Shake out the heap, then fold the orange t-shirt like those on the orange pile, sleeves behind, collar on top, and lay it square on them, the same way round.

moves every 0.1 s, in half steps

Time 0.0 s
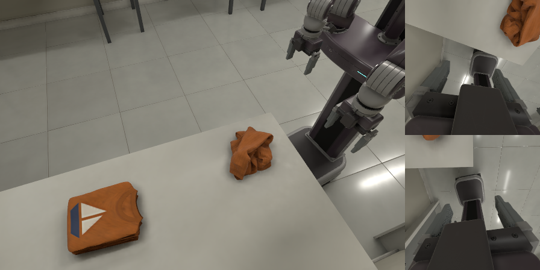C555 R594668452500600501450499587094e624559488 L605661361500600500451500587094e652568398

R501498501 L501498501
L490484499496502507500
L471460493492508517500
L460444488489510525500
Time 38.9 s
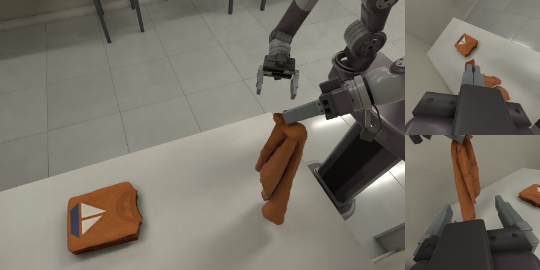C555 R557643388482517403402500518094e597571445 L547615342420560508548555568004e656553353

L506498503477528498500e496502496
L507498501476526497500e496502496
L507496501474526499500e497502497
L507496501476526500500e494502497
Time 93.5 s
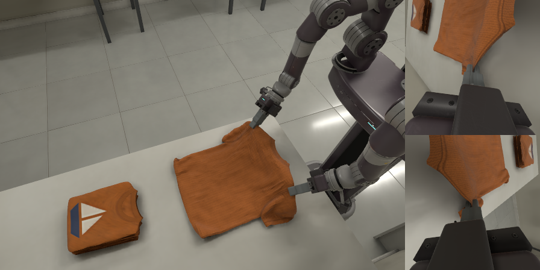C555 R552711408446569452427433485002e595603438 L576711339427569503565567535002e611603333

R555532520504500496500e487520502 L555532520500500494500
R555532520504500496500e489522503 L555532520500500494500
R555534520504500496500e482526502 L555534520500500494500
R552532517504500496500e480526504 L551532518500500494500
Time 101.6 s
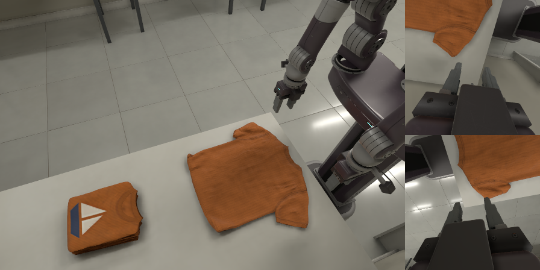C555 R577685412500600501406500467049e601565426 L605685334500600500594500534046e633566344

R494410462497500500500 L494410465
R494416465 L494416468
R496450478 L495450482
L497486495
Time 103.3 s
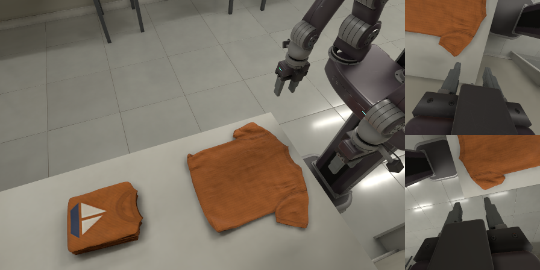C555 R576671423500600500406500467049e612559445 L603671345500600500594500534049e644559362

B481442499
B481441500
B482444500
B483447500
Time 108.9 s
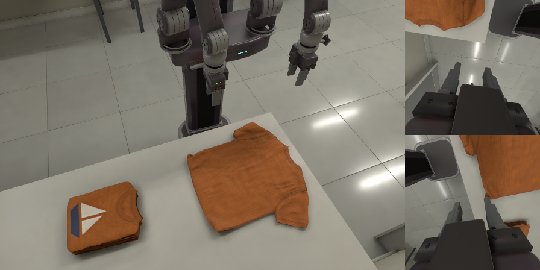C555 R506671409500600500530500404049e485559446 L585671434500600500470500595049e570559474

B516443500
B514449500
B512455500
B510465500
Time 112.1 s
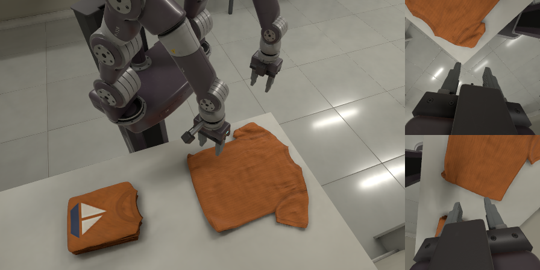C555 R506671359500600500581500442049e467559376 L554671426500600500418500558049e517559449

hold
hold
hold
hold
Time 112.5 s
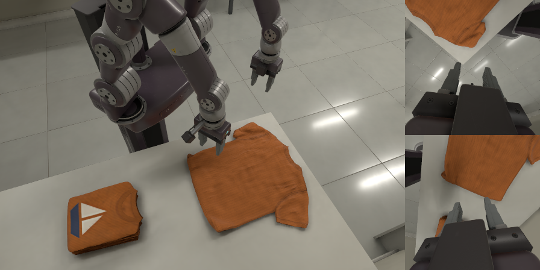C555 R506671358500600500581500442049e467559376 L554671426500600501418500558049e518559449

hold
R509520478500510500500 L467520483500510500500
R520542454500520500497 L437544462500520500497
R522552442500522500500 L425552452500522500500
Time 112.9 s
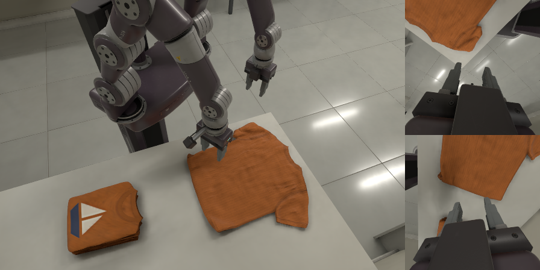C555 R509676354500600500577500436046e472562371 L548676422501600501423500564046e517561445

R522552442499522499500 L425550452499522501500
R522552445499522499500 L422552455499524501500
R524550446499522499500 L423550458497524500500
R522550445499524499500 L423550458497522500500
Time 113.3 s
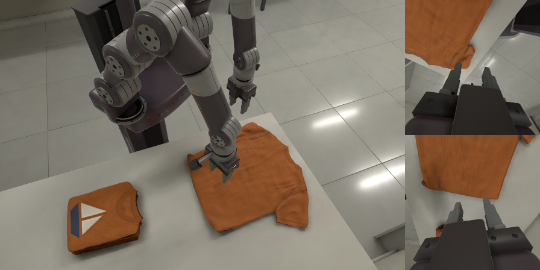C555 R514688342500600501565501424046e482571361 L532688412501600501435500576046e515566433

R524550443499524499497 L424552456499522501496
R524550443499522499500 L424552456497524503500
R522550445499522499500 L424550456497524503496
R524550446499522499500 L424550456499522501500
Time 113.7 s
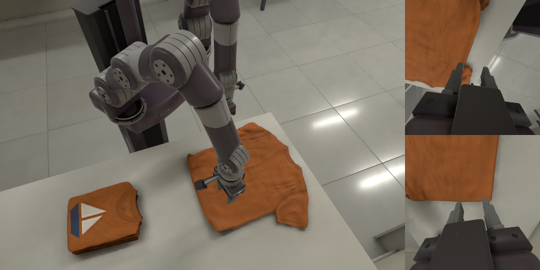C555 R519699329500600501551501414043e489583351 L516699402501600501449500586041e509574419

R524550446499522499497 L422552455499522501500
R524548446497522500500 L424552456499522501500
R524546449497522500500 L428548460497522500500
R514528469499514499500 L453528477497514500500
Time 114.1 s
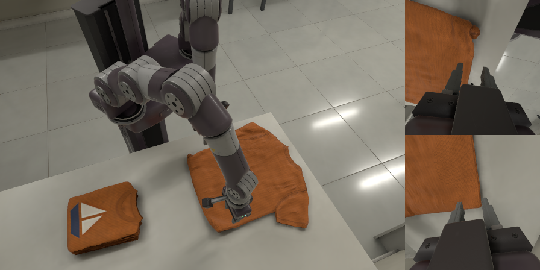C555 R525710318499600501536501407040e493596343 L500710392501600501464500593041e498584407

R504508490
L497500503
L499500504499500501500
hold
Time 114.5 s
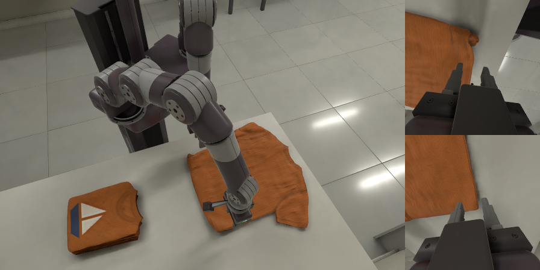C555 R525712316500600500534500406040e493598342 L498712391500600500466500594041e497586406

hold
R509532502 L510534504
R519566506 L517566508
R524580506 L520580507
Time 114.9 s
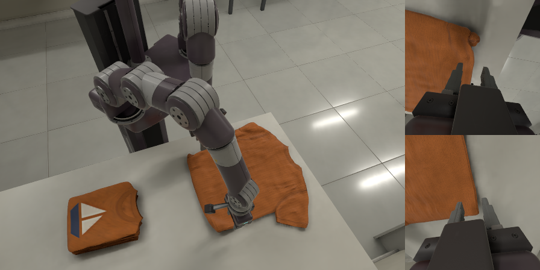C555 R527719316500600500534500406040e496604341 L500719392500600500466500594041e499592402

R522576506 L520576507
R512558505 L512556505
R502534504 L502532504
R497514503 L497514503
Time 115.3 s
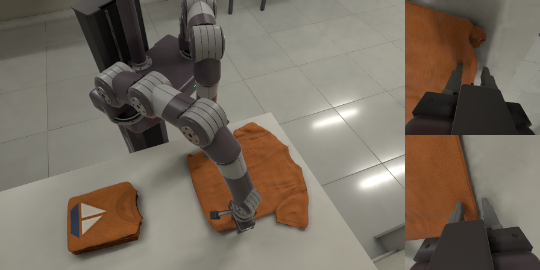C555 R530732317500600500534500406040e500616340 L503732392500600500466500594041e502604397

R497502503499500499500
Le508500483
Le508498483
Re499502501 L500500503e505500486
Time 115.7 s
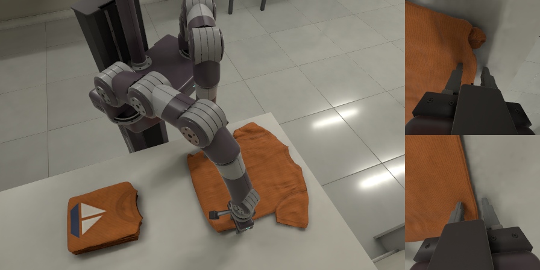C555 R530732317500600500534500406040e500616340 L502732393500600500466500594041e502605396

hold
hold
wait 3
R500498503
hold
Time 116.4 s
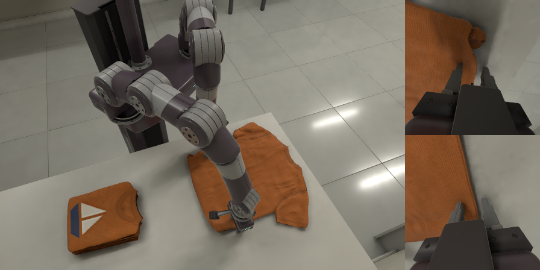C555 R530732317500600500534500406040e500616340 L502732393500600500466500594041e502605395

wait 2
L500500503
R500500503
R500502503 L500502503
R500502503
R500502503 L499502501
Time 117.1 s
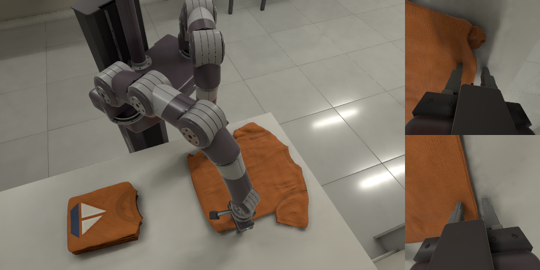C555 R530733317500600500534500406040e500617340 L503733393500600500466500594041e502606394

R499502501 L499502501
R499502501
R500502503500500500494 L500502500500500500493
R499500504
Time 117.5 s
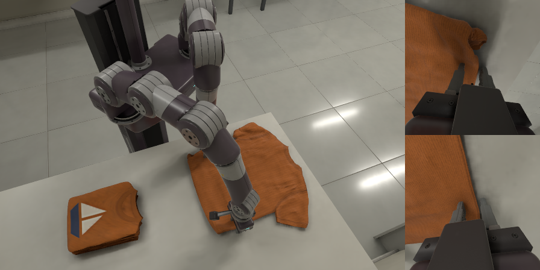C555 R530734317500600500534500406034e500618340 L502734392500600500466500594034e502606394

R499498504500500500494 L500500500500500500494
R499500504 L501500499
R499500504499500499490 L501500499500500500492
R497502506499500499490
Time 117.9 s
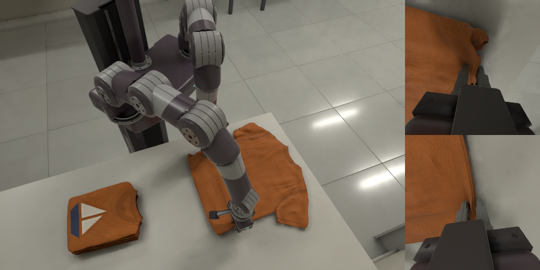C555 R530734318501600500534500406018e500617341 L503734392500600500466500594020e502606394

R497502506500500500497 L501502501500500500495
R497500506 L501502499
R497502506499500501494 L501502499500500500494
R497502506 L501502499
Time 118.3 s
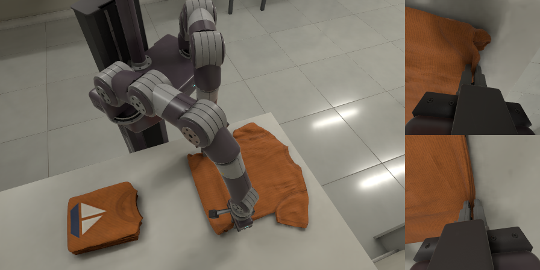C555 R530734318500600499534499406010e500617341 L503734391500600500466500594009e503606394

R497502506500500500497 L500500500500500500497
R498502509 L501502499
R496502507500500500495 L501502499
R497502506 L501500499
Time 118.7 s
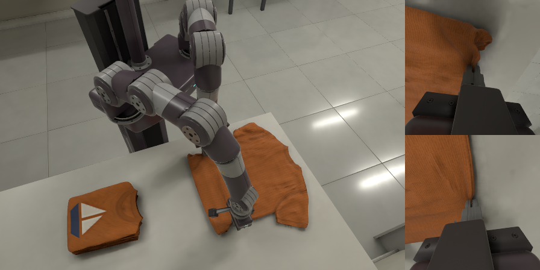C555 R529734319500600500534499406002e500617341 L503734391500600500466500594004e503606394

R497502506 L500502497
L500502497
hold
hold
L500500500
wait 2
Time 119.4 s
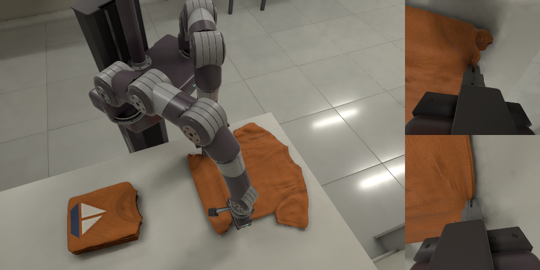C555 R529734320500600500534499406002e500617341 L503734390500600500466500594004e503606394

R500492500 L500492506
R501482499 L500484508
R506470500 L505472507
R509462502 L507464507
